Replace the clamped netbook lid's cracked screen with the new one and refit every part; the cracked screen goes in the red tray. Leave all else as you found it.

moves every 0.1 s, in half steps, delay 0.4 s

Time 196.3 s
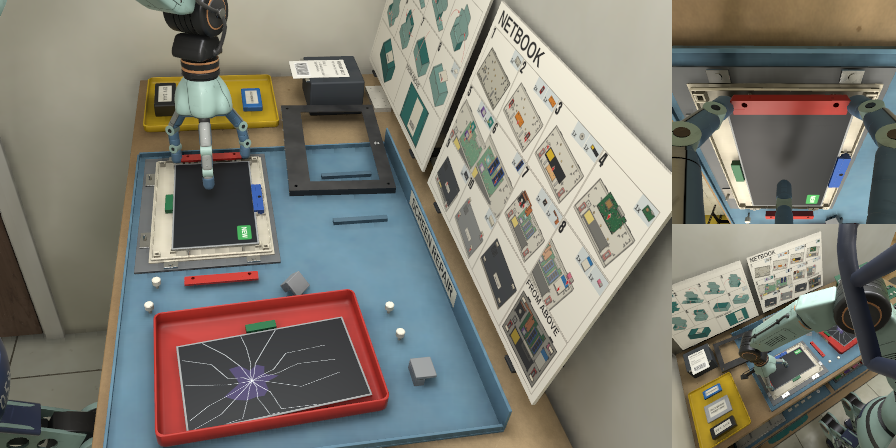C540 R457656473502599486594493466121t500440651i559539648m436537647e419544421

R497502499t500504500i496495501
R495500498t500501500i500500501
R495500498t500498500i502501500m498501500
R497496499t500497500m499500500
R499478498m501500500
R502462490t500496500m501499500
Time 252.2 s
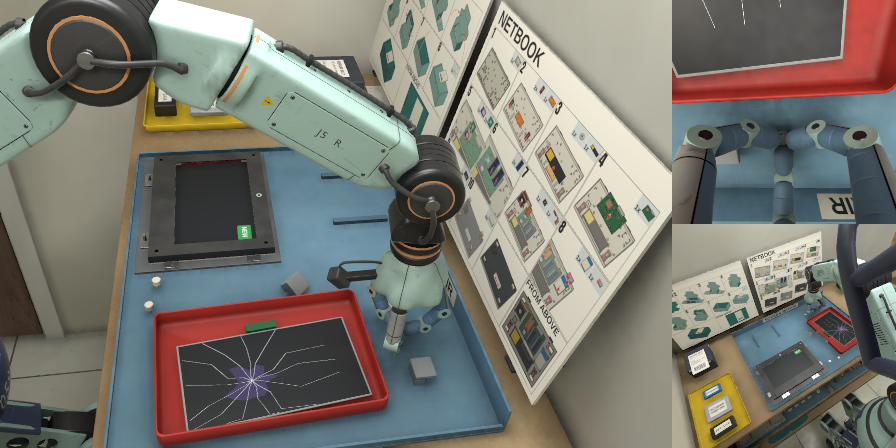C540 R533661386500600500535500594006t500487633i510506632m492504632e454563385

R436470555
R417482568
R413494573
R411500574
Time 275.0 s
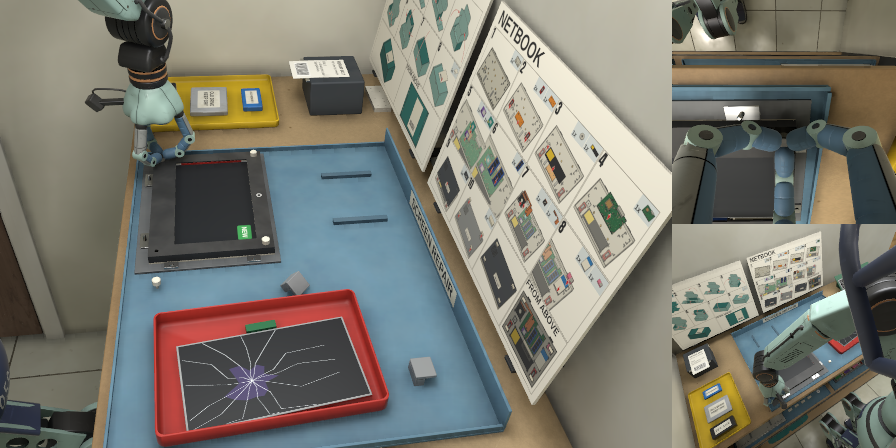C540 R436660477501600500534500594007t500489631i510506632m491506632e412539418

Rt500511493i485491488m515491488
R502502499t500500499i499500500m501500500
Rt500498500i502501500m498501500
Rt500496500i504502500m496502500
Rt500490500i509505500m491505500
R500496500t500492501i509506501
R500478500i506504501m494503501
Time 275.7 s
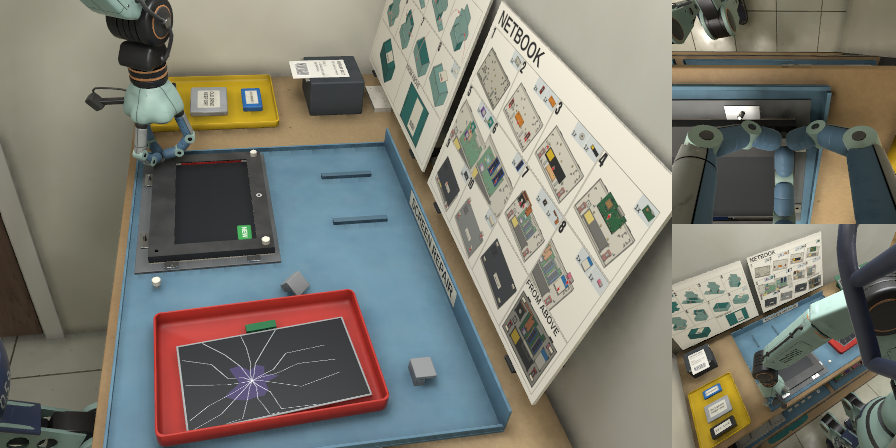C540 R436659477500600500534500594006t500488632i510506632m491506632e412539417

R502462490i502501501
R510462455
R516472417
R521486395
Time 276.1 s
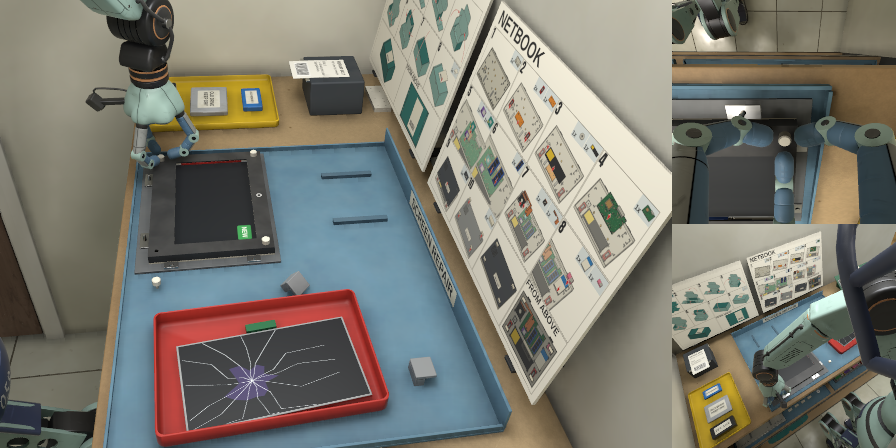C540 R436659477500600500534500594022t500480632i516510632m485509632e412539417

R523496385
R522500383
R522500383
R524500384
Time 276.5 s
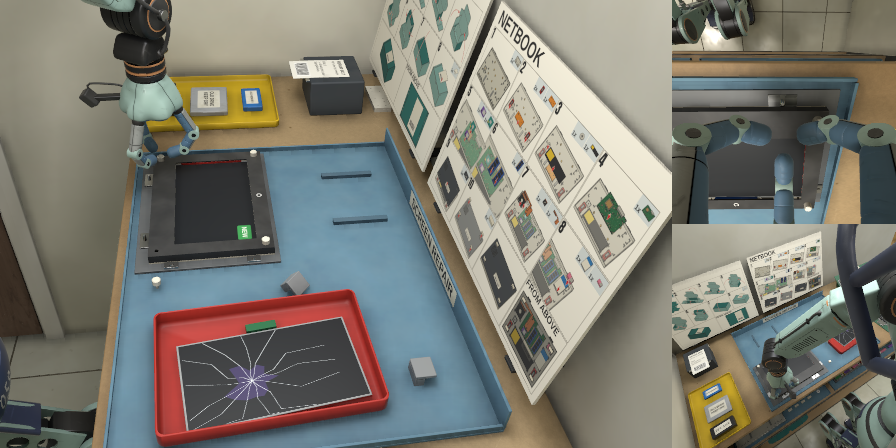C540 R438652467500600500534500594027t500479633i519511633m482511633e409534408

R524500382
R522500383
R522502383
R522514394
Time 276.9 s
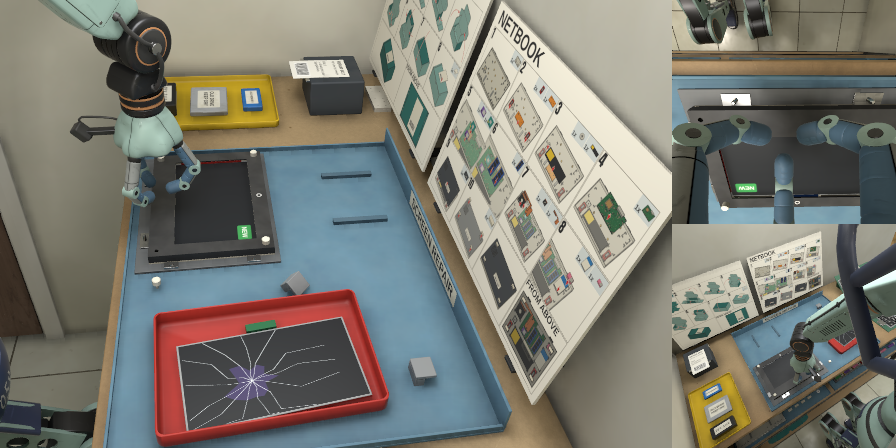C540 R443652439500600501534499594027t500479633i518511633m482511633e404529394

R519526409
R513536447
R504540480
R501528497
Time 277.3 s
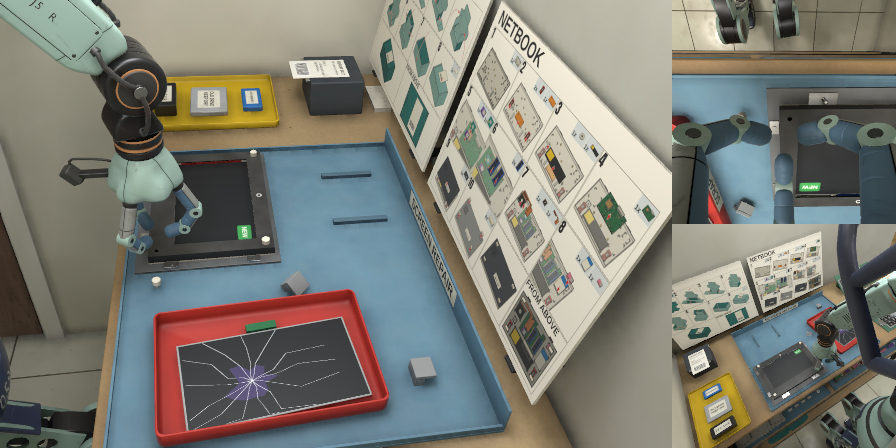C540 R447652414500600501534499594027t500479633i518511633m482511633e397526385

hold
hold
hold
R500508500t500506500i495497500m504497500
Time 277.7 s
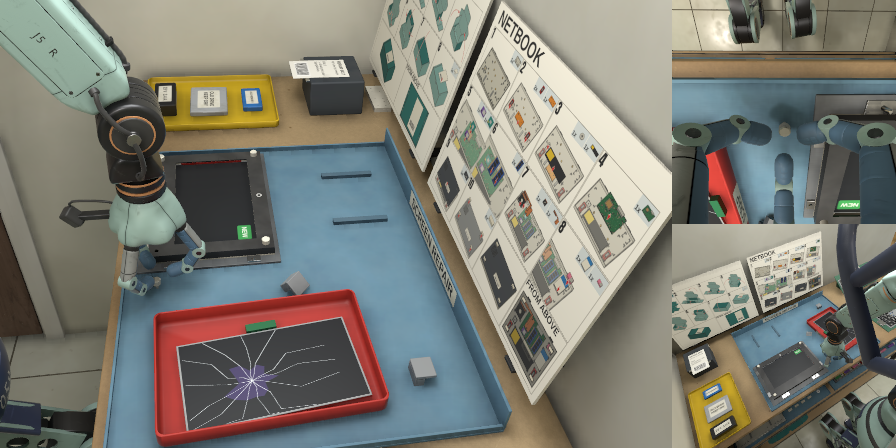C540 R449660405500600501534500594027t500479633i518511633m482510633e400527387

R497516499
R497512499498502501500m505497500
Rt500504500i495497499m505498500
R500500500500500500500t500504500i495497500m505498500
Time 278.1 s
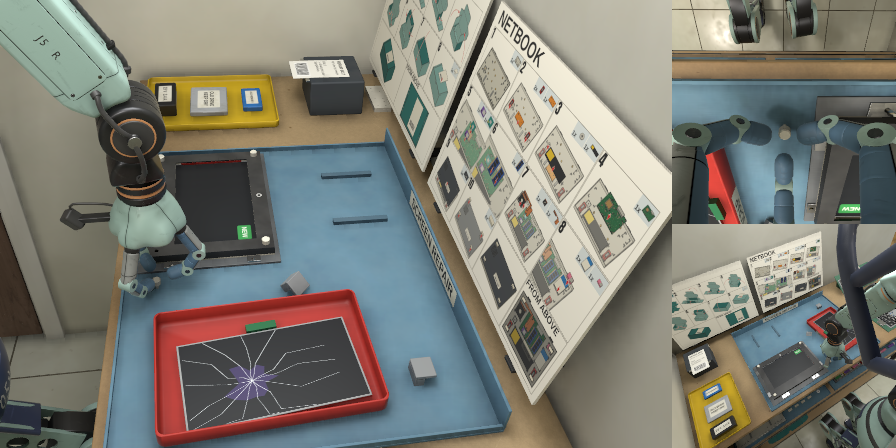C540 R449660405500600500534500594026t500479633i518511633m482510633e401527387

Rt500504500i495497500m505498500
Rt500504500i496497500m505497500
Rt500500499i499499499m501499499
Rt500502498i496498497m503498497
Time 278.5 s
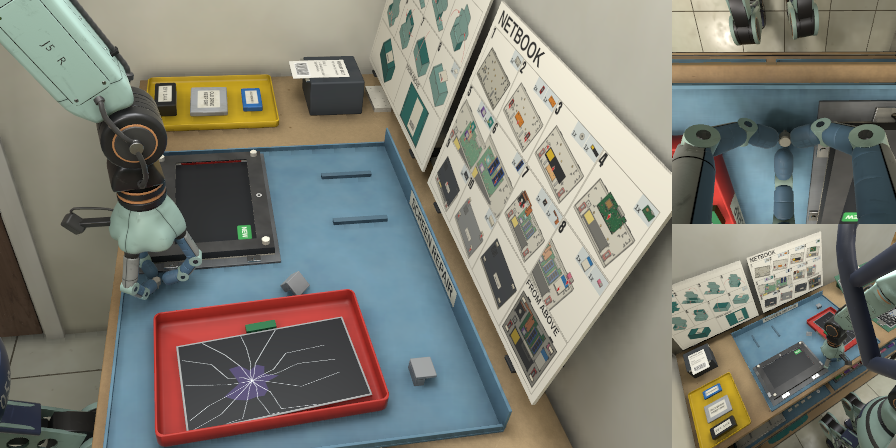C540 R449662405500600499535501594013t500486633i512507633m487507633e403528388

Rt500503497i495497495m504497495
R500494500i495498497m504498497
R500484500i495498497
R500466504t500504498i495497497m505497497
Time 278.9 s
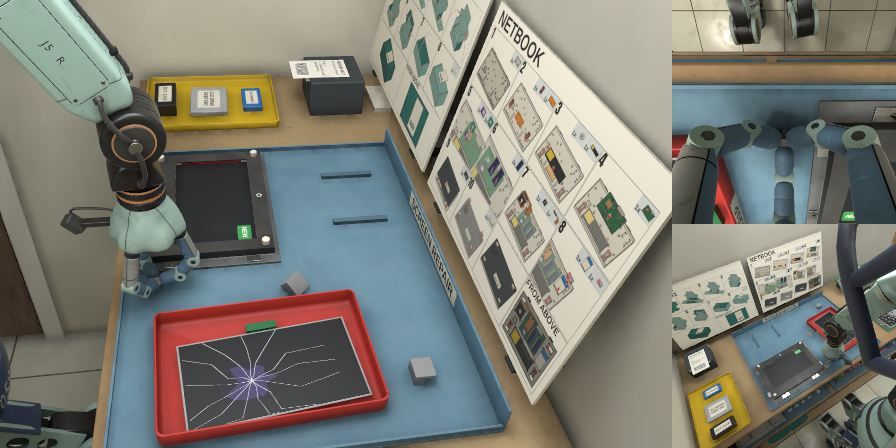C540 R449662405500600500535500594007t500488633i510505633m490506633e403528388

R496454515t500504497i494497496m506497496
R489460547t500505497i494496495m506496496
R484476578500498500500
R487504566
